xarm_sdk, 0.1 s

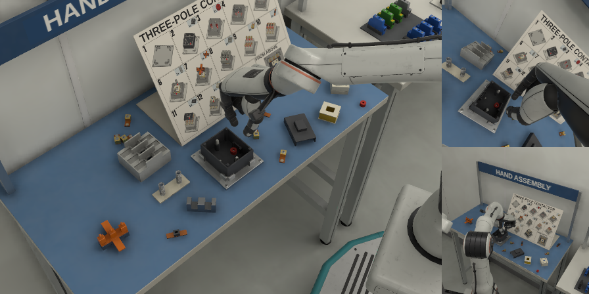R 578 45 100, 0 0 -100, 95 -31 0, 9, tips 21 45 177, 22 88 179, 9 62 105, -14 57 94, -31 56 85. Base. Camera 230 835 1115, 28 -55 -79, -89 -45 0
arm.set_servo_cartesian([578.2, 44.5, 99.9, -180.0, 0.2, 71.7])
arm.set_gripper_position(54)
arm.move_thumb(21.3, 45.0, 177.0)
arm.move_index(22.1, 87.9, 178.6)
arm.move_middle(9.1, 62.2, 105.2)
arm.move_ring(-14.0, 56.9, 93.7)
arm.move_little(-30.6, 55.9, 84.6)
base.move(0.0, 0.0, 0.0)

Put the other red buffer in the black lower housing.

arm.set_servo_cartesian([556.7, -2.8, 97.5, -179.6, -0.2, 77.2])
arm.set_gripper_position(57)
arm.move_thumb(21.3, 44.9, 177.0)
arm.move_index(21.9, 88.6, 178.7)
arm.move_middle(9.1, 62.0, 105.1)
arm.move_ring(-14.0, 56.9, 93.8)
arm.move_little(-30.4, 55.9, 84.7)
base.move(0.0, -0.1, 0.0)
